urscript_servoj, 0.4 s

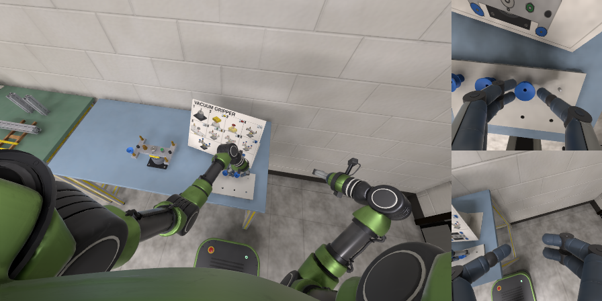R joints 35 -12 137 52 -102 75, 443 -330 331, 59 -13 -80, -20 -98 1, 44, tips 0 -31 129, 12 30 131, -12 30 131. L joints -18 14 67 37 -72 99, 515 19 44, 0 6 -100, -1 -100 -6, 33, tips 0 25 146, 12 -24 147, -12 -25 146. Torso joints 828. Base. Camera 100 11 969, 51 9 -85, 18 -98 0
servoj([0.6098, -0.2112, 2.3903, 0.9060, -1.7776, 1.3086]) # right
rq_move(166) # right
set_thumb([0.000, -0.031, 0.129]) # right
set_index([0.012, 0.030, 0.131]) # right
set_middle([-0.012, 0.030, 0.131]) # right
servoj([-0.3182, 0.2365, 1.1717, 0.6442, -1.2533, 1.7224]) # left
rq_move(188) # left
set_thumb([0.000, 0.025, 0.146]) # left
set_index([0.012, -0.024, 0.147]) # left
set_middle([-0.012, -0.025, 0.146]) # left
set_torso([0.828])
set_base([0.000, 0.000, 0.0000])

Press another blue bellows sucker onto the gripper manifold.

rq_move(167) # right
rq_move(231) # left
set_thumb([0.000, 0.011, 0.142]) # left
set_index([0.012, -0.013, 0.144]) # left
set_middle([-0.012, -0.015, 0.145]) # left
set_base([0.000, 0.000, 0.0001])
